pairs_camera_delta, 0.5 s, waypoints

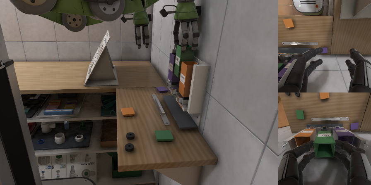R 171 -173 715, 8 91 41, -13 -39 91, 51, tips 18 -33 146, 18 33 146, -18 33 146, -18 -33 146. L 17 -232 928, 8 91 41, -11 -40 91, 72, tips 18 75 146, 18 -13 147, -18 -13 147, -18 70 147. Base. Camera 404, 2 -92 -40

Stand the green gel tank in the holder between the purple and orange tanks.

R: position x=+0 y=+6 z=+2 rotation rx=+0.1 ry=+0.5 rz=+0.1 grip=-15 thumb thumb_x=+0 thumb_y=+12 thumb_z=-3 index index_x=+0 index_y=-18 index_z=-4 middle middle_x=+0 middle_y=-18 middle_z=-4 ring ring_x=+0 ring_y=+18 ring_z=-4 | L: position x=+0 y=+0 z=-1 grip=-1 thumb thumb_x=+0 thumb_y=+0 thumb_z=+0 index index_x=+0 index_y=-1 index_z=-1 middle middle_x=+0 middle_y=+0 middle_z=+0 ring ring_x=+0 ring_y=-1 ring_z=+1 | base forward=+0 left=+0 turn_left=+0.0
